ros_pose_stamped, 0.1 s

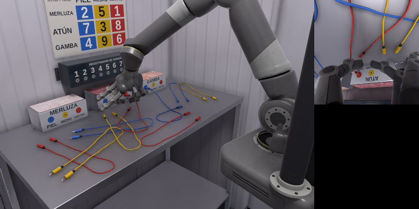R 665 205 57, 44 -7 -89, 22 97 3, 16, tips 0 -20 157, 30 121 160, 0 19 160, -30 125 157. Base. Camera -266 682 475, 76 -52 -39, -58 -82 -2
pose: {position: {x: 0.6652, y: 0.2051, z: 0.0574}, orientation: {x: 0.112, y: 0.967, z: -0.011, w: 0.229}}
gripper: {position: 0.0160}
thumb: {thumb_x: 0.0000, thumb_y: -0.0204, thumb_z: 0.1574}
index: {index_x: 0.0303, index_y: 0.1209, index_z: 0.1603}
middle: {middle_x: 0.0000, middle_y: 0.0189, middle_z: 0.1598}
ring: {ring_x: -0.0303, ring_y: 0.1248, ring_z: 0.1569}
base: {forward: 0.0000, left: 0.0000, turn_left: 0.000}

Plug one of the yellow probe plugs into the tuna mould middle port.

pose: {position: {x: 0.6664, y: 0.2071, z: 0.0543}, orientation: {x: 0.119, y: 0.965, z: -0.002, w: 0.232}}
thumb: {thumb_x: 0.0000, thumb_y: -0.0210, thumb_z: 0.1573}
index: {index_x: 0.0303, index_y: 0.1259, index_z: 0.1553}
middle: {middle_x: 0.0000, middle_y: 0.0188, middle_z: 0.1599}
ring: {ring_x: -0.0303, ring_y: 0.1248, ring_z: 0.1570}
